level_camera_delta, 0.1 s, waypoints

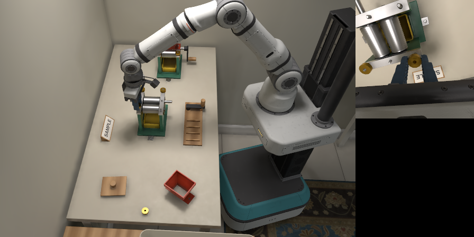R -165 977 873, 1 100 0, -24 0 -97, 23. Base. Camera 1142, 0 77 63, 100 1 0

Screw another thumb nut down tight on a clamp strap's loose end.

R500505499500501500477 B500500500
